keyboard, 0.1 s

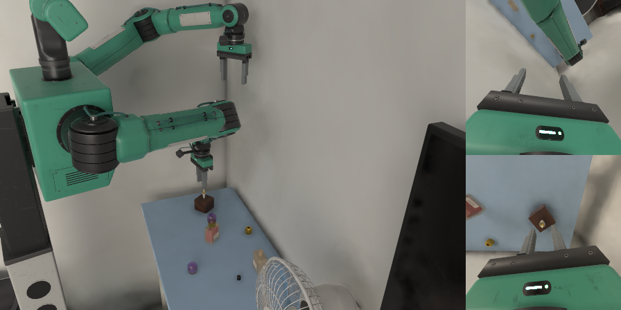R -119 837 1397, -1 100 0, -52 -1 85, 32. L 8 375 1314, 0 100 0, -84 0 54, 72. Base. Camera 975, 1 46 89, 100 -1 0

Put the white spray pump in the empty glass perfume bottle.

R> d3 f7
